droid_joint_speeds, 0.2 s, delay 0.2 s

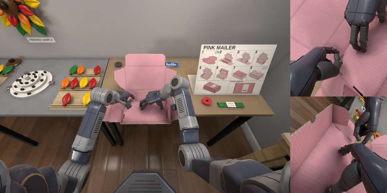R joints -12 30 8 74 33 -94 -80, 502 -39 815, 8 1 -100, 2 100 2, 96, tips 15 -9 123, 24 106 124, 6 107 125, -9 40 66, -21 39 59. L joints 23 19 -36 97 18 -75 -8, 508 111 835, 0 0 -100, -90 43 0, 0, tips 33 -78 95, 29 -110 122, 6 -40 64, -10 -37 59, -22 -37 54. Torso joints 578. Base. Head 0 52. Camera 107 1 1433, 61 0 -79, 0 -100 0

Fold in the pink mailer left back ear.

[0.00, 0.00, 0.00, -0.01, 0.00, 0.00, 0.00, 0.11, 0.000, 0.000, 0.000, 0.000, 0.000, 0.000, -0.002, -0.002, 0.006, 0.000, 0.000, 0.000, 0.000, 0.000, 0.000, 0.49, -0.10, 0.24, 0.26, 0.66, -0.27, -0.89, 1.00, 0.000, 0.000, 0.000, 0.002, -0.010, -0.005, 0.000, 0.000, 0.000, 0.000, 0.000, 0.000, 0.000, 0.000, 0.000, 0.000, 0.000, 0.000, 0.00, 0.00, 0.00]
